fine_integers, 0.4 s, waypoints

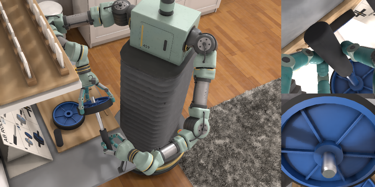R 470 -125 947, 35 57 -74, 58 -76 -30, 142, tips 0 -84 144, 73 42 144, -75 43 143. L 526 -17 811, -19 -92 -34, 95 -26 17, 21, tips 0 28 147, 6 -12 141, -5 -13 141. Base. Camera 1140 375 2026, -59 -25 -76, -48 87 8
46992,-12505,94729,-24587,-6848,-7222,14210,0,-8386,14385,7311,4224,14400,-7499,4296,14277,52591,-1665,81051,17167,11478,-10387,2071,0,2834,14656,573,-1199,14108,-477,-1256,14058,0,0,0

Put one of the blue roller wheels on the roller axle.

48470,-9522,91677,-25520,-6948,-6870,13902,0,-5133,15029,2833,1727,15015,-2919,1735,15008,52651,-1640,79739,18087,12356,-9339,581,0,-498,12916,-1275,791,12377,1301,735,12376,10,6,3
